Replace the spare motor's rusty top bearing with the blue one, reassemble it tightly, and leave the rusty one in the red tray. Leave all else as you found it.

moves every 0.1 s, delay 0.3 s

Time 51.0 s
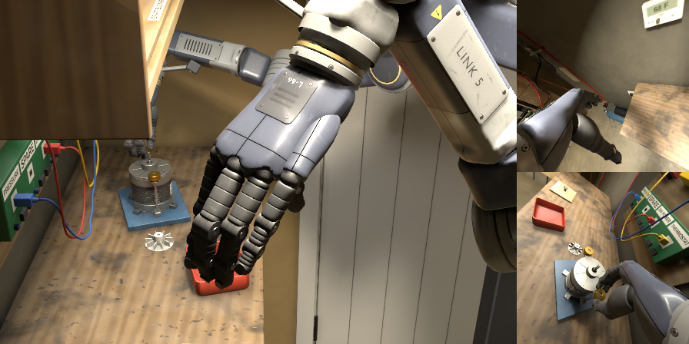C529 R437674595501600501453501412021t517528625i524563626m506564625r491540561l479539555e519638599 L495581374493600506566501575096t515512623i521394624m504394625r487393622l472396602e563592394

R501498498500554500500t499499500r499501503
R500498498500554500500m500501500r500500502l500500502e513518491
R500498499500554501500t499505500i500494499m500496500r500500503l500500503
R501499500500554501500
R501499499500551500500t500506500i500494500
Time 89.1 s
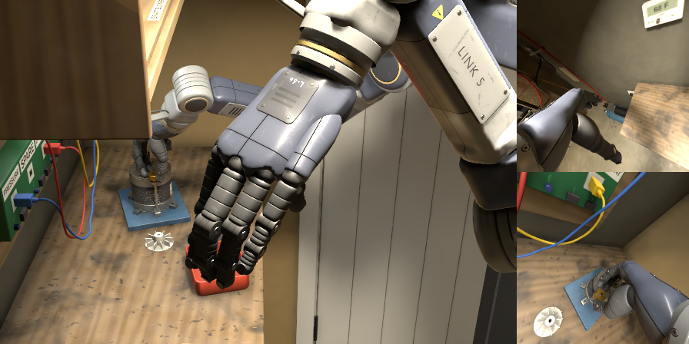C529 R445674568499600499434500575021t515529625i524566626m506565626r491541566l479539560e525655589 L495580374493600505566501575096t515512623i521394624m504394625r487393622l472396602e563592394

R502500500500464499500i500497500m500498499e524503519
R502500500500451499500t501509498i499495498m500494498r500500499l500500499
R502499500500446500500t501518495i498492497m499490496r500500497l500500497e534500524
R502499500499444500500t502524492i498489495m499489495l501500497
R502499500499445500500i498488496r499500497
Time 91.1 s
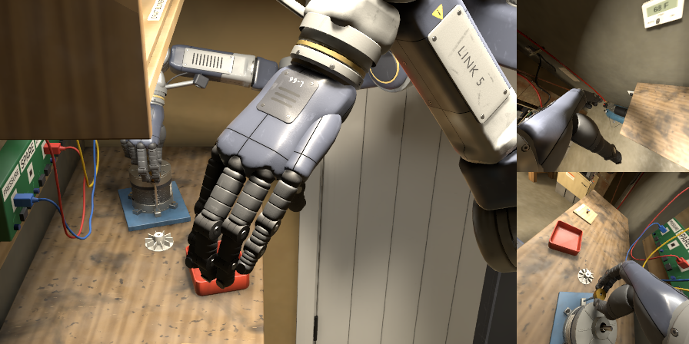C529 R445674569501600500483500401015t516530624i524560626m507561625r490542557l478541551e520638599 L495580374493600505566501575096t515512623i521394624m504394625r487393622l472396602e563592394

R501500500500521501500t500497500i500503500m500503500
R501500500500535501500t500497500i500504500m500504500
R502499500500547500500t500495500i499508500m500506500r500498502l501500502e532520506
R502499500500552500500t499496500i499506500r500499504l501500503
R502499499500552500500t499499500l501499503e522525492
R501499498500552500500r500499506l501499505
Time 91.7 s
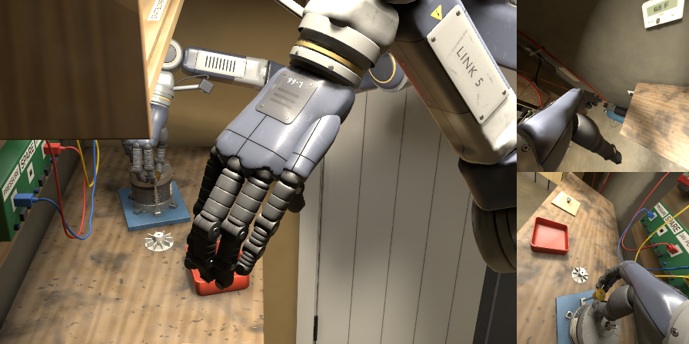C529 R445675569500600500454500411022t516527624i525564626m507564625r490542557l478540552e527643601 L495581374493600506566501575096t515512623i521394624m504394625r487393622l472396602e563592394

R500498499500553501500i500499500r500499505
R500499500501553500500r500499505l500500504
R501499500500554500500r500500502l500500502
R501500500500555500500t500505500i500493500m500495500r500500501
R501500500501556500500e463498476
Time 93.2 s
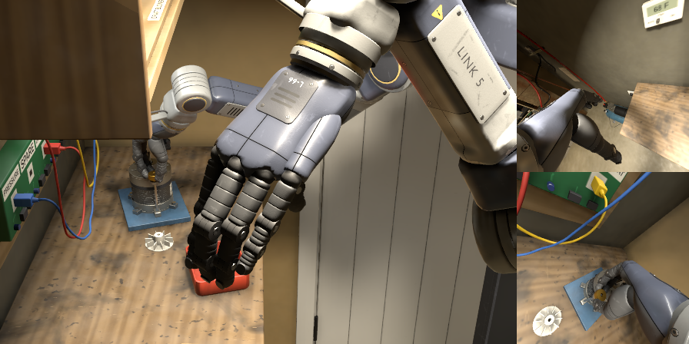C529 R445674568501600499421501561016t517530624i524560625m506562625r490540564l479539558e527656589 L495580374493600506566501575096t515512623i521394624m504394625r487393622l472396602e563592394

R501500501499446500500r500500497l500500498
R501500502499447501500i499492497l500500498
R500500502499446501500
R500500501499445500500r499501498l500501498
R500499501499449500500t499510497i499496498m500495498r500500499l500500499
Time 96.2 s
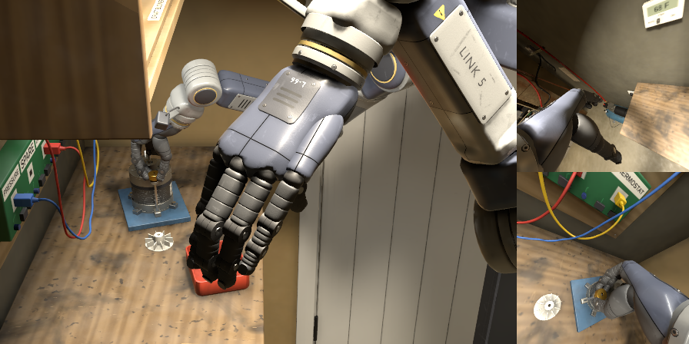C529 R445674568501600500402501522015t517532624i524560625m506563625r490540563l479539557e536654597 L496580374493600506566501575096t515512623i521394624m504394625r487393622l472396602e563592394

R500499502499447501500
R500499501499445500500
R499499501499445500500t498514495i499495498m500494497l500501499
R499499501499454501500t499505499i499498500m500497499l500501500
R499498500499467501500t500499500i500501500m500501500r500500501l500500501
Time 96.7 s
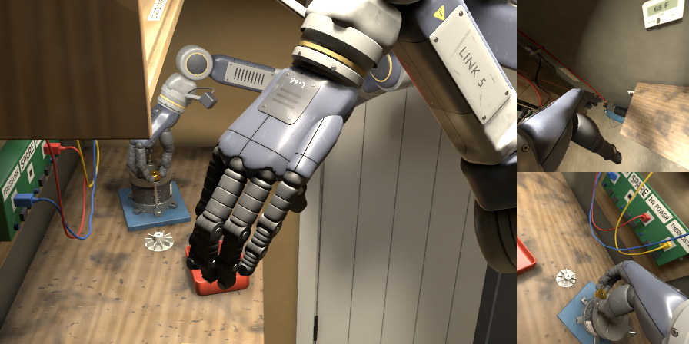C529 R446674568501600501422501437015t517531624i524560625m506563625r491540559l479539553e535647602 L495580374493600506566501575096t515512623i521394624m504394625r487393622l472396602e563592394

R499498500499481500500t500498500i500502500m500502500e483486495
Rt499497500i500503500m500504500
Rt499497500i500504500m500505500
Rt498496500i500506500r500500502l500500502
Rl501499502
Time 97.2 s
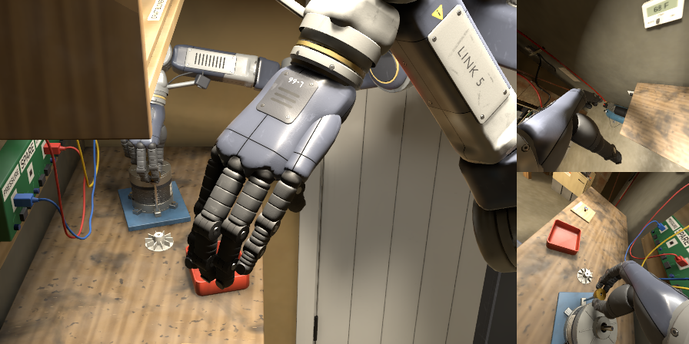C529 R445674569500600500482500402019t518529625i524562625m506563625r491540559l479539554e520638600 L495580374493600505566501575096t515512623i521394624m504394625r487393622l472396602e563592394

Rl501499503
R501499499500502500500m501501500r499500502l500500502
R501499499500512500500l500500502
R502500500501525500500i499500500r500500502l500500502
R502500501501540500500r500500502
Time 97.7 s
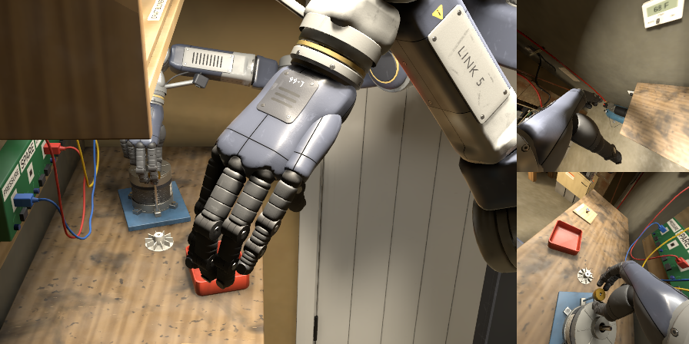C529 R445674569501600500483500401029t516525625i524569625m506568625r491540561l479538556e520637600 L495580374493600506566501575096t515512623i521394624m504394625r487393622l472396602e563592394

R502499500500550501500r500500502l500500502e535521507
R502498499500553501500r500500502
R501498498500553501500e519526489
R500499498500553501500r500501501
R500499499500554500500
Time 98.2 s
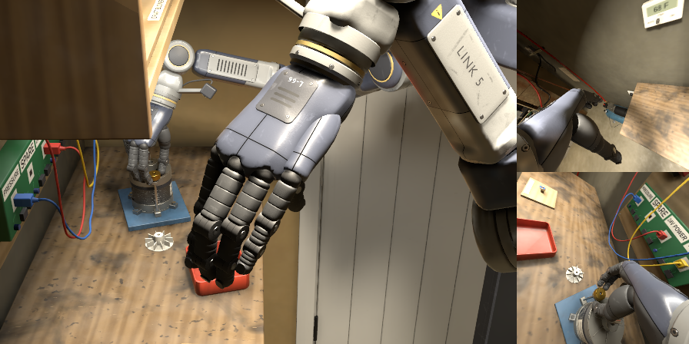C529 R445675569501600501426501432030t516524625i523569625m507569625r490540565l479538559e535647603 L495580375493600505566501575096t515512623i521394624m504394625r487393622l472396602e563592394

R501499500500554500500
R502499500500555500500t499505499i500497500m500497500
R502499500500556500500t499506499i500496500m500495500e467500479
R501500500501555500500t500506500i500496500
R501500500501545499500t500504500i500496500m500495500
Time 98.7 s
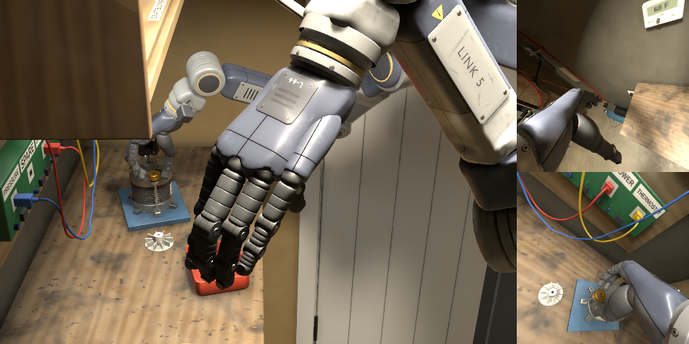C529 R445674568500600499403500525030t516524625i523569625m507569625r490540566l479539560e533657593 L495581374493600506566501575096t515512623i521394624m504394625r487393622l472396602e563592394

R501499500501532499500t500499500i500496500m500495500
R501499501501509499500i500495500m500495500
R502500500500485499500i500495500m499500500e509499510
R503500500500464499500i500495500
R502500500500451499500t500503500i500499500m500497499
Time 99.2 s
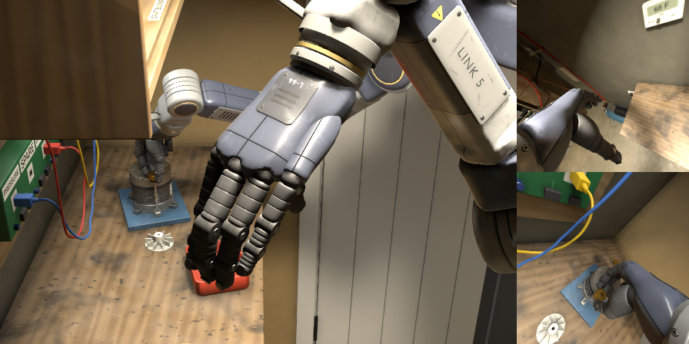C529 R445674568499600500449500586020t515528625i523563625m507563626r490540566l479539560e520655584 L495581374493600506566501575096t515512623i521394624m504394625r487393622l472396602e563592394

R502500500500445499500t501509498i499497498m500494498r500500499l500501499e533501523
R502500499499444500500t502516496i499493497m500491497r500500497l501500497
R501499499499445500500t502518495i498490497m500491497
R501499499499446500500t501516495i498490497r500500497l501501497
R501499499499447500500i498490497r500500497l501501497e497482514
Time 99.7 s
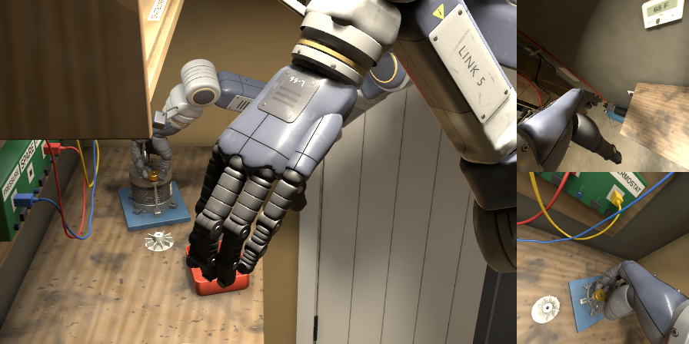C529 R445674569501600500407501536018t515528624i524561626m506561625r490540566l479539559e532656593 L495580374493600506566501575096t515512623i521394624m504394625r487393622l472396602e563592394

R502499499499447500500t500516495
R502499500499446500500r500500497l500500498
R502499500499445500500t500514496i499491497m499493497l500500498
R502499500499452501500t500507499i499496499m500497499r500500499l500500499
R502499500499464501500t500499500i500501500m500501500r500500501l500500501
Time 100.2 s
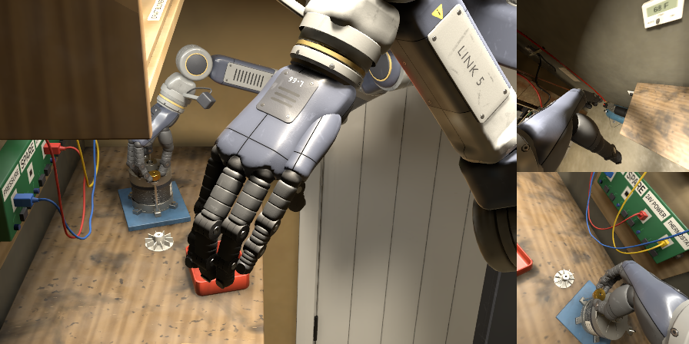C529 R445674569501600500426501433016t516530624i524561626m507560625r490540561l480540555e531646601 L495580374493600505566501575096t515512623i521394624m504394625r487393622l472396602e563592394

R502499500500487501500t500498500i500502500m501502500e488490499
R502499500501512500500t500497500i500503500m500503500
R502499500501533500500t500497500i500504500m500504500r500500501
R502500500500547500500t500496500i499507500m500507500r500500502l500500502
R501499500500553501500t499498500i500505500r500500503l501499502e532522502
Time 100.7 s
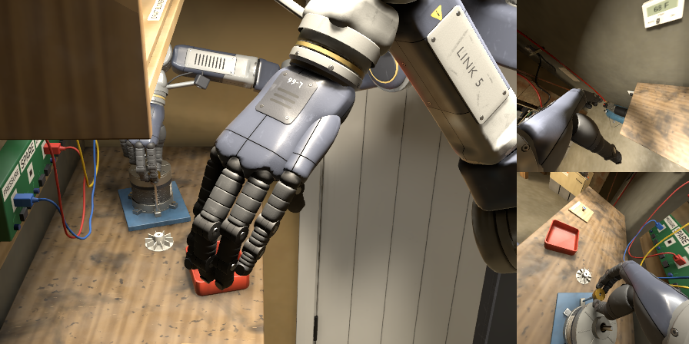C529 R445674569500600500478500403019t516528624i524562626m506561625r491540560l479540554e521639600 L495581374493600506566501575096t515512623i521394624m504394625r487393622l472396602e563592394

R501498499500553501500r499501503l501499503
R501499498500553500500m500501500r500500502l500499502
R501499498500553500500r500500502l500500502
R500499500500553500500r500500502
R500499500500555500500l500500501e480506484
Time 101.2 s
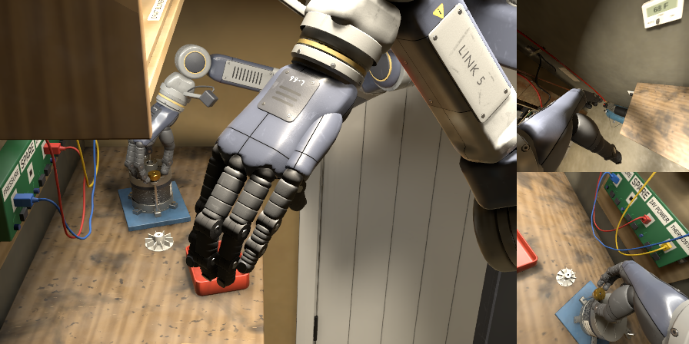C529 R445674569500600500413500450030t515524624i524569626m507569626r490540563l479539557e536649601 L495580375493600505566501575096t515512623i521394624m504394625r487393622l472396602e563592394

R501499500501556500500t500505500i500493500m500494500l500500501
R501499500501556500500
R501500500501550500500t500505500i500493500m500494500e463495477
R502500500501539500500t500505500i500493500m500494500
R502499501501518499500t500499500i500493500m500497500
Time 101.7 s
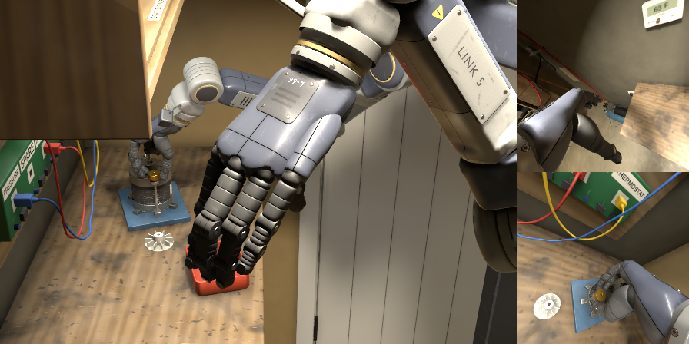C529 R445674568500600499412500547028t515525624i524568626m507568626r490541566l479539559e531655593 L495580374493600505566501575096t515512623i521394624m504394625r487393622l472396602e563592394

R502499500500493499500t500501499i500497499
R502500500500471499500t501508498i499496498m499495498l500500499
R502500500500456499500t501515496i498495497m499493496r500500497l501500498e530503522
R502499500500447500500t501519495i498492497m499491496l501500497
R502499500499444500500i498491497r500500497e532497523
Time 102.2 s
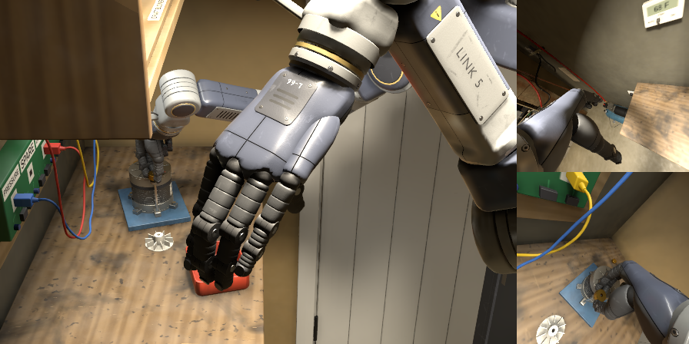C529 R445674569500600500439500579018t515528624i524560626m507563626r490541566l479539559e524655588 L495581374493600506566501575096t515512623i521394624m504394625r487393622l472396602e563592394

R501499500499445500500i498490497r500500497l501501497
R501499500500446500500t499517495r500500497
R501499500500446500500l500500498
R501499501499446500500r500500497l500500498
R501500501499446500500
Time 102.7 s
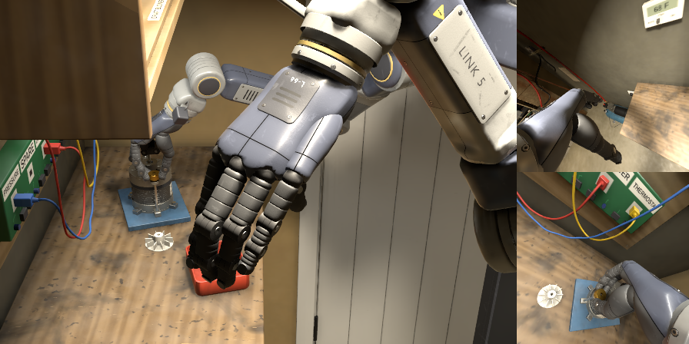C529 R445674568501600500400501494015t516530624i524560626m506561625r490541562l479539556e537652599 L495580374493600506566501575096t515512623i521394624m504394625r487393622l472396602e563592394

R501500501499445500500e470476501
R500499501499449500500t499510497i499494498m500495498l500500499
R500499500499459500500t500502500i500499500m500499500r500500501l500500501
R500499500499472501500t500499500i500501500m500501500
R500499500499486500500t500498500i500503500m500503500
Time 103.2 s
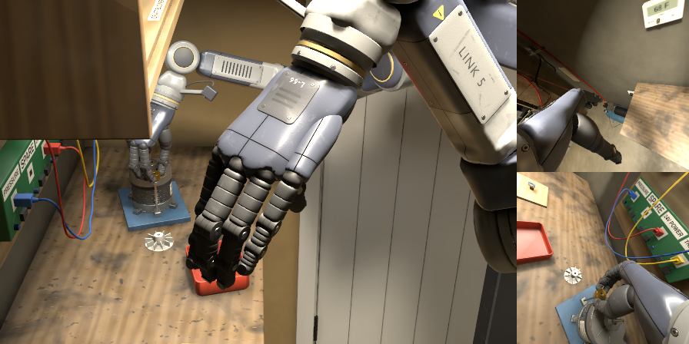C529 R445674568501600501443501418015t516530624i523560626m506561625r490540559l479540553e530644602 L495580374493600506566501575096t515512623i521394624m504394625r487393622l472396602e563592394

Rt499497500i500503500m500504500
Rt499495500i499508500m500507500r500500501l500500501
Rr500500502l500500502
Rt499498500i500504500r500499503l500500503
Rt499500500i501500499r500499503l500500503
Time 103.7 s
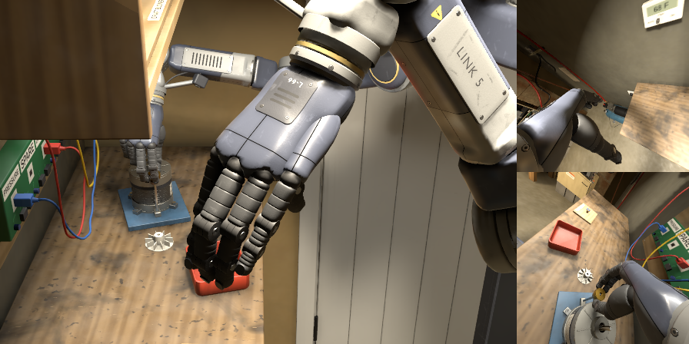C529 R445674569500600500484500401021t516527625i524564626m506564625r491540560l479540554e520637599 L495581374493600506566501575096t515512623i521394624m504394625r487393622l472396602e563592394

R502499500500508500500m501500500
R502499500500520500500r500500502l500500502e517508507
R502499500500535501500
R502499500501547501500r500500502
R502499499500552500500r499501502l501500501
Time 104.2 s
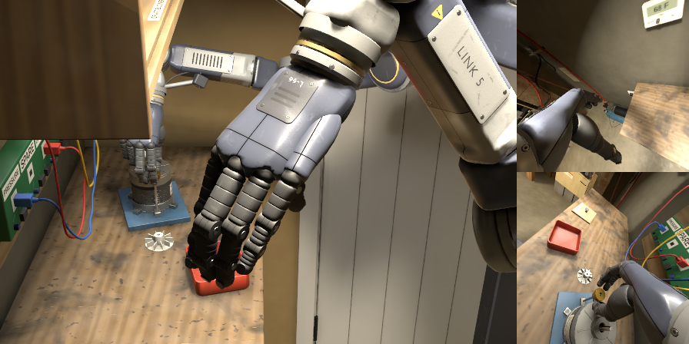C529 R445674569501600500475500403030t515524625i524568625m506569625r491539563l478539558e523639601 L495581374493600506566501575096t515512623i521394624m504394625r487393622l472396602e563592394

R501498499500553500500e522525493
R500499499500553500500
R500499499500553501500
R501499500500554501500
R501499500500555500500
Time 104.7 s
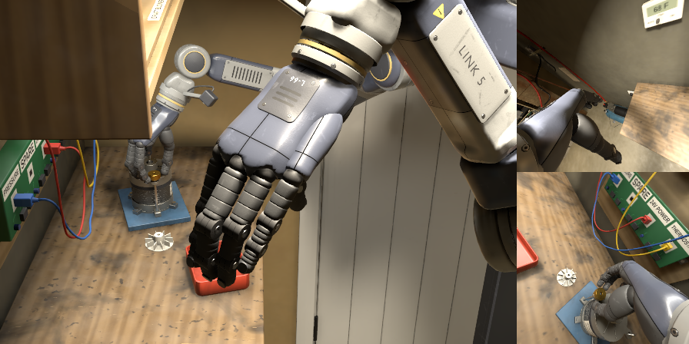C529 R445674569501600500409501459030t515524625i524569625m507569625r490540566l479539559e537652600 L495580374493600506566501575096t515512623i521394624m504394625r487393622l472396602e563592394

R501499500501555500500t500507500i500496500m500495500
R501499500501556500500e462496477
R501500500500550499500i500496500m500495500
R501499500501539499500t500501499i500495500m500494500
R502500500501519499500
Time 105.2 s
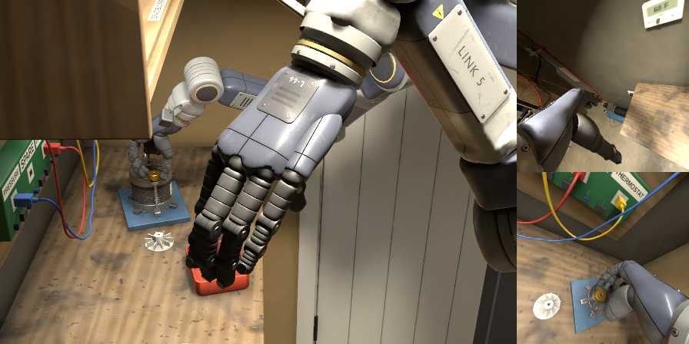C529 R445674569499600499417500555025t515527625i524567625m507567626r490540566l479539559e527656589 L495580374493600505566501575096t515512623i521394624m504394625r487393622l472396602e563592394

R502500500501494499500i500495500m500499499
R502500501500471499500i500495500e518502516
R502500500500455499500i500497500
R502500500500447499500t501507499i499498499m499495499r500500499e534501524
R502500500500444500500t501513497i498495498m499492498r500500497l500500497
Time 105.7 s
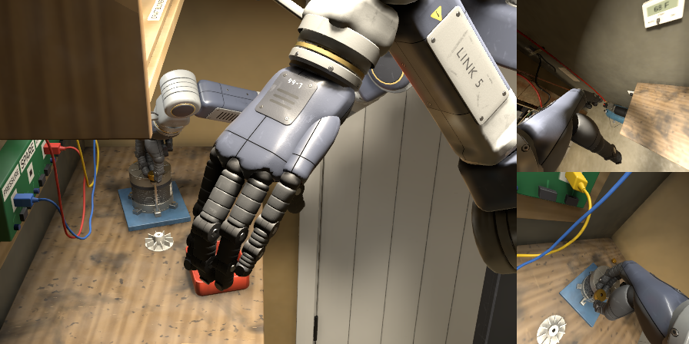C529 R445674568500600500439500579019t515528624i524561625m507563626r490540566l479539559e524655587 L495581374493600506566501575096t515512623i521394624m504394625r487393622l472396602e563592394

R501499500499445500500t501518495i498492497m499490497
R501499500499446500500i498491497r500500497
R501499500499446500500i498490497r500500497l501501498
R501499500499447500500l501501498e490480513
R501499500499447500500t499516495r500500497l501501498
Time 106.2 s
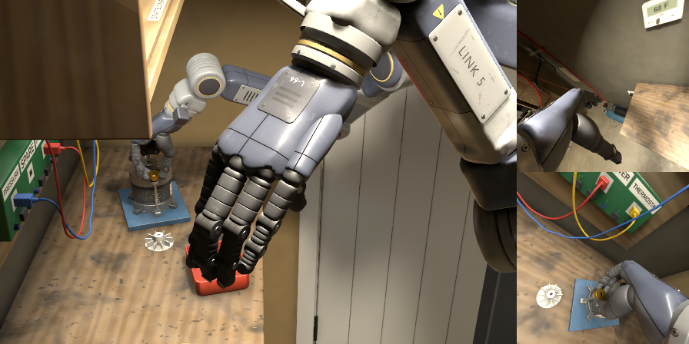C529 R445674569501600500400501504016t516530624i524561626m506561625r490540564l479540557e536655596 L495580374493600506566501575096t515512623i521394624m504394625r487393622l472396602e563592394

R501499500499445500500r500500497l500500498
R501499500499449500500t499510497i499494498m500495498r500500499l500500499
R501499500499459500500t500502500i500499500m500499500r500500501l500500501
R501499500500477500500t500499500i500501500m500501500
R501499500500502500500t500498500i500503500m500503500e499497501
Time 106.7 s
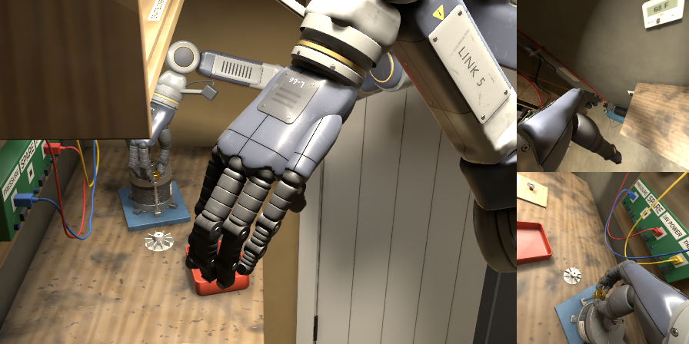C529 R445674569500600500443501418015t516530624i523560626m506560625r490540560l479541554e529645601 L495580374493600506566501575096t515512623i521394624m504394625r487393622l472396602e563592394

R501499500500524500500t500497500i500504500m500504500e518509506
R502500500501541500500t499495500i500508500m500507500r500500501l500500501
R502499500500551500500r500500502l500499502
R502498499500554500500t499499500i500503499r500501503l501499503
R501499499500553500500r500501503l501499503e518516497
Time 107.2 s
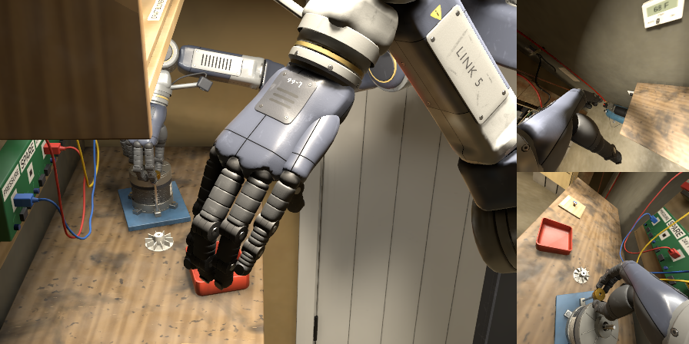C529 R445674569500600500462500408021t516527624i524564626m506563625r490540561l479541555e525641601 L495580374493600506566501575096t515512623i521394624m504394625r487393622l472396602e563592394

R500499499500553501500m501501500r500500502
R501499499500553501500r500500502
R501499500500554500500l500500501
R501499500500555500500t500506500i500496500m500495500r500500501e473503482
R501499500500556500500
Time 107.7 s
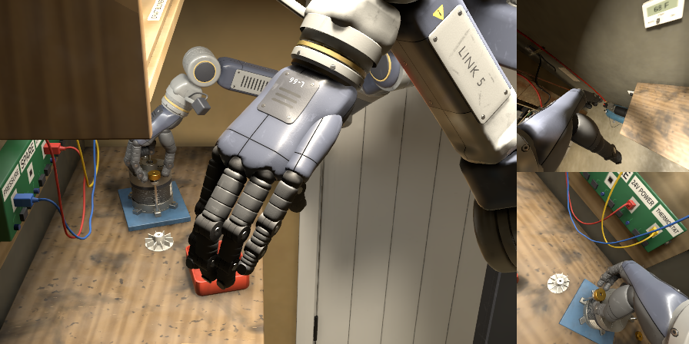C529 R445674569500600500401500489029t515525625i524569625m506569625r490540565l479539559e537653598 L495580374493600506566501575096t515512623i521394624m504394625r487393622l472396602e563592394

R501499500501554500500m500495500
R501499500501544499500t500500499i500496500m500495500e465493478
R501499500501528499500i500496500m500495500
R501499501500503499500t500499500m500500499
R502500501500480499500i500496500m500501499
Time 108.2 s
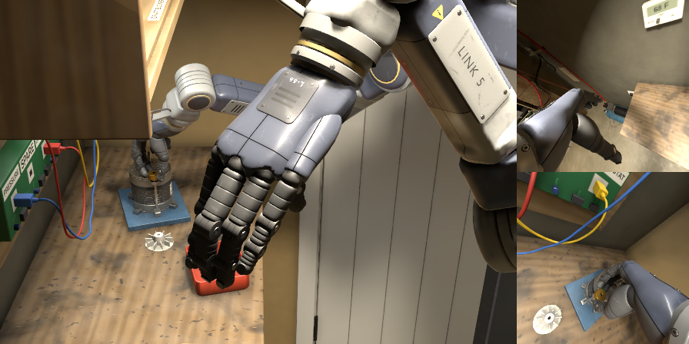C529 R445674568499600499436500577021t515529625i524565625m506564625r490540566l479539560e521654587 L495581374493600505566501575096t515512623i521394624m504394625r487393622l472396602e563592394

R503500500500461499500i500496500e527503520
R502500500500450500500i500496500
R502500500500445500500t500506499i499498499m500498500e533499523
R502500500500444500500t501513497i499496498m500495499r500500497l500500498
R501499500499445500500t501518495i498492497m499492497
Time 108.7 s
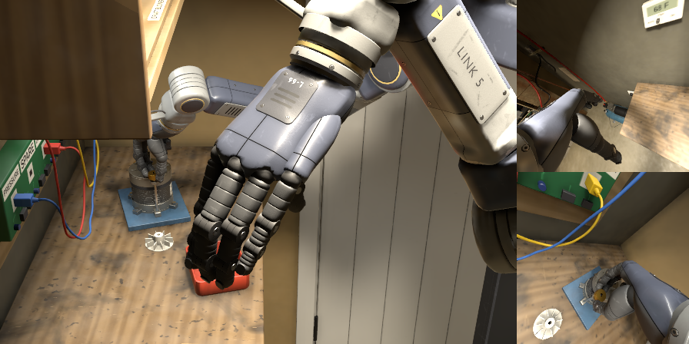C529 R445674569501600500425501567020t515527625i524561626m507564625r490540566l479539560e526654590 L495580374493600506566501575096t515512623i521394624m504394625r487393622l472396602e563592394

R501499500499447500500i498491497r500500497l501500497
R501499500499447500500t501517495i498490497m499493497r500500497
R501499500499447500500r500500497l501501498
R501499500499446500500r500500497l500500498e473477503
R500498500499446500500t500513496i499492497m500495498
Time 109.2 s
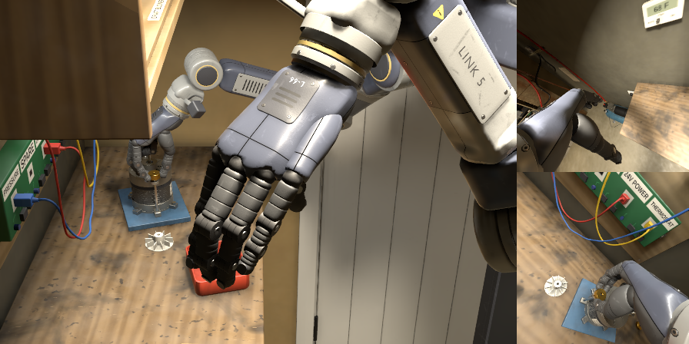C529 R445674568501600501404501472016t515530624i524561625m506562624r490540563l479539557e537651600 L495580374493600506566501575096t515512623i521394624m504394625r487393622l472396602e563592394

R500498500499454500500t500505499i500497499m500498499r500500501l500499500
R500498500499466500500t500499500i500501500m500501500l500500501
R501498500499481500500t500498500i499502500m500503500
Rt499497500i499503500m500504500
R501498500500499500500t499496500i500504500m500505500
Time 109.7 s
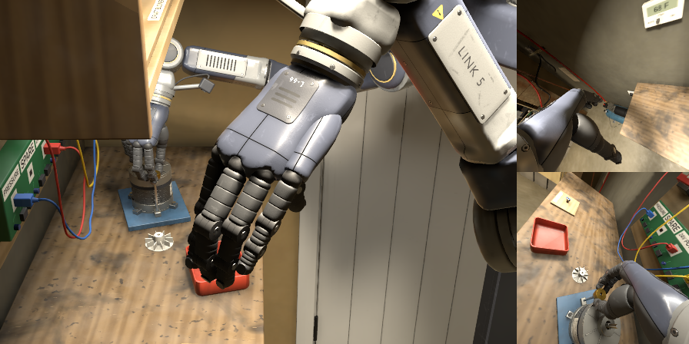C529 R445674569501600501467501406016t516530624i524561625m506561624r490540560l479539555e524640601 L495580374493600505566501575096t515512623i521394624m504394625r487393622l472396602e563592394

Rt499496500i500506500r500500502l500500502
R502499499t499498500i500504500m500503501
R502500499500503500500m501502501r500500502l500499502
R501500500500513500500r500500502l500500502e510504505
R501499500500525500500
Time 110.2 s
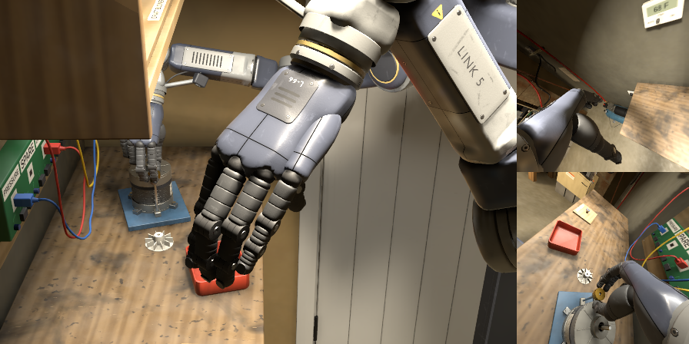C529 R445674569500600500483500401026t516525625i524567626m506567624r490540562l479540556e520637600 L495580374493600505566501575096t515512623i521394624m504394625r487393622l472396602e563592394

R502499500501539500500r500500502
R502499500501550500500
R501499499500553501500
R501499498500553501500e519526490
R501499499500553501500
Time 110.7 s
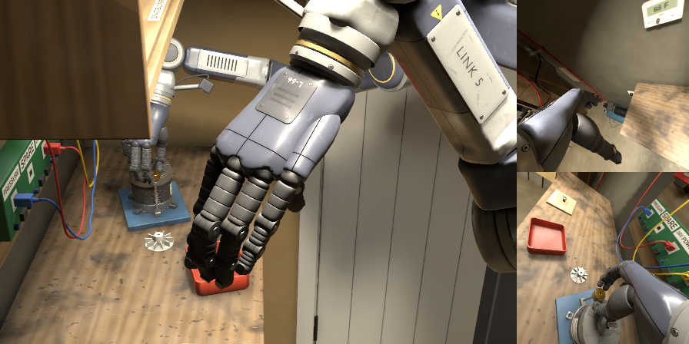C529 R445674569501600501441501419029t515525625i523569626m506569625r490540566l478539559e532645602 L495580375493600505566501575096t515512623i521394624m504394625r487393622l472396602e563592394

R500498500500553501500
R501499500500554500500
R501499500500555500500t500504500i500496500m500497500
R501499500500556500500t500506500i500494500m500495500e467499479
R501499500501555499500m500495500
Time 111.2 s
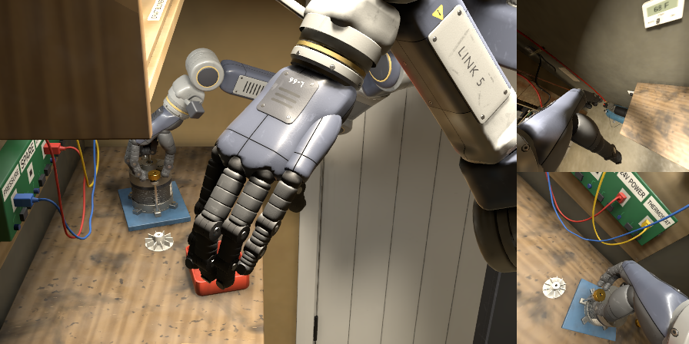C529 R445674569500600500400500505029t515525625i523569626m506569625r490540566l478539559e535656595 L495580374493600506566501575096t515512623i521394624m504394625r487393622l472396602e563592394

R501499500501546499500t500501500i500494500m500495500
R501500500501532500500i500494500m500495500
R502500500501508499500i500494500m500497500e492496497
R502500500500484499500m500500499
R502500501500464499500t501508498i500497498m500496498r500500499
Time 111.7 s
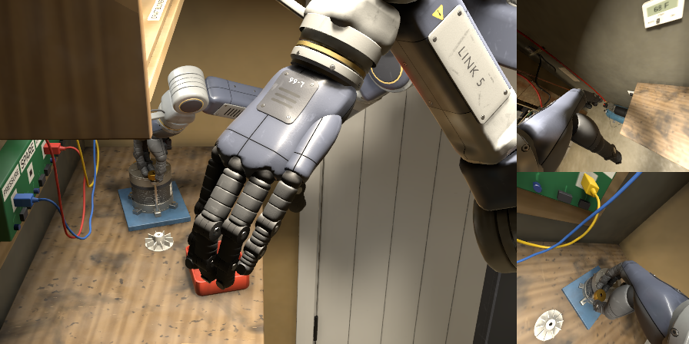C529 R445674568499600499444500583020t514528625i523562626m507563626r490540566l478539559e520655584 L495581374493600506566501575096t515512623i521394624m504394625r487393622l472396602e563592394

R502500500500451499500t501515496i499494497m499494497r500500497l501500498e532503523
R502499499500446500500t501520494i498492496m499492497
R502499500500445500500i498491497r500500497l501500497
R501499500499445500500t500517495m500492497r500500497e519491519
R501499501499446500500i498490497l500500498
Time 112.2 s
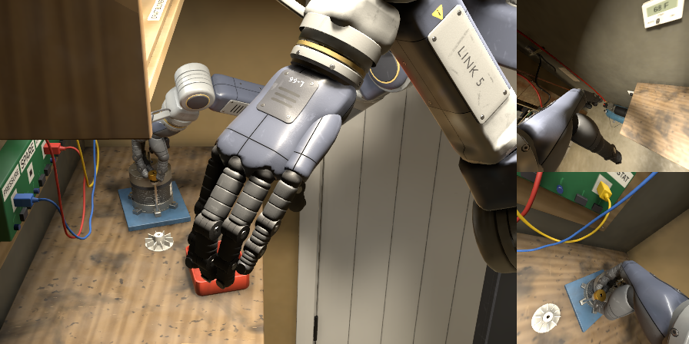C529 R445674569501600500411501545016t516529624i524560625m506561625r490540564l479539558e532656593 L495580374493600506566501575096t515512623i521394624m504394625r487393622l472396602e563592394

R501499501499447500500r500500497l500500498
R501499501499447500500
R501499501499446500500r500500497l500501498
R500499501499445500500t499515496i499491497m500494498l500500498
R500499501499452501500t500507498i500496499m500497499r500500499l500500499e465474496
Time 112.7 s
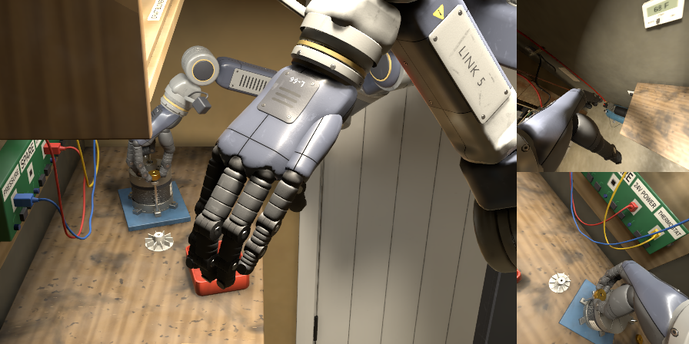C529 R445674568501600500414501449016t516530624i523560626m506561625r491540560l479540555e535649601 L495580374493600506566501575096t515512623i521394624m504394625r487393622l472396602e563592394

R500499501499464501500t500499500i500501500m500501500r500500501l500499501
R500499501500486500500t500498500i499502500m500502500
R500499500500511500500t499497500i499503500m500503500
R501499500500532500500t499496500i499503500m500504500r500500501
R502499500500546500500t499496500i500507499m500505500r500500502l501500502e533521507
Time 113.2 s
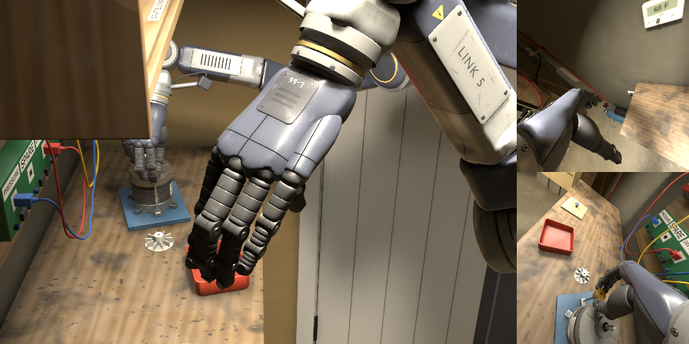C529 R445674569500600500475500403017t517529624i524561626m506562625r491540558l479540553e522639600 L495580374493600506566501575096t515512623i521394624m504394625r487393622l472396602e563592394

R502499500500553500500t499498500m500504500
R502499499500554500500i501504500m500503500r500500502l500500502
R501498498500553500500r500500502l500500502
R501499499500552500500t500501500
R501499500500553501500i500499500r499500502l500500502
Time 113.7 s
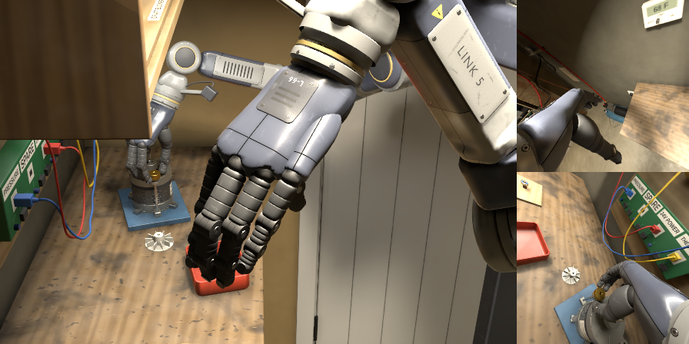C529 R445674569501600500419501442029t515524625i523569625m506568625r491540561l479539556e536649601 L495580375493600505566501575096t515512623i521394624m504394625r487393622l472396602e563592394

R501499500501555500500r499500502l500500502e480506484
R501499500501556500500t500506500i500493500m500496501r499501503
R500499500501556500500m500496500e462497477
R501499500500550500500i500493500m500495500
R501499501501539500500t500500499i500493500m500494500
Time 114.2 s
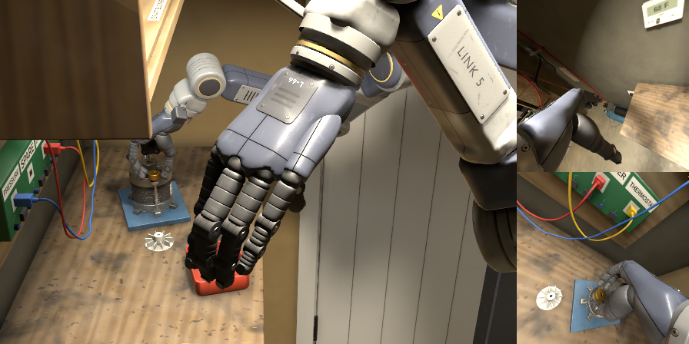C529 R445674569500600499407500537029t515525625i524569626m506569625r490540564l478539559e531655594 L495580374493600505566501575096t515512623i521394624m504394625r487393622l472396602e563592394

Rt500499500i500493500m500495500
R501499500500494499500i500493500m500495500
R502500500500471499500t501508498i499497498m500498498r500500499e518500517
R502500500500455499500t501516496i498496497m500496497r500500497l501500498
R503500500500447499500t501521494i498493496m500494496
